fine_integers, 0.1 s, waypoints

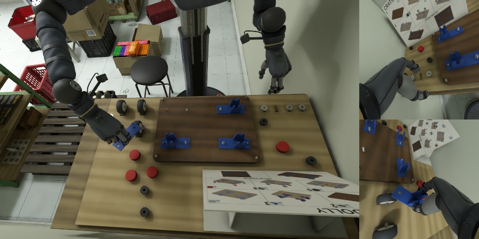R 459 -445 977, 0 -1 -100, 77 63 -1, 34, tips 14 24 126, 21 73 128, 4 73 129, -9 33 67, -19 34 61. L 408 139 973, -2 1 -100, -100 -2 2, 63, tips 15 -8 124, 21 -85 125, 4 -86 125, -9 -33 67, -20 -34 61. Camera 801 -253 1548, -51 4 -86, 25 96 -11
45873,-44482,97718,13442,28352,-223,3364,1375,2432,12616,2136,7287,12786,385,7306,12885,-868,3325,6710,-1944,3430,6075,40791,13918,97262,22350,-21936,-364,6278,1528,-793,12438,2105,-8550,12538,407,-8593,12532,-883,-3307,6719,-1955,-3414,6112

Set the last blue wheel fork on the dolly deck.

43561,-39690,97914,16518,26692,-134,1990,1673,6394,11196,2057,5410,12373,415,5420,12327,-885,3325,6723,-1878,3442,6058,40796,13944,97252,22318,-21975,-358,6289,1533,-728,12477,2095,-8597,12520,411,-8576,12530,-902,-3304,6738,-1881,-3428,6089
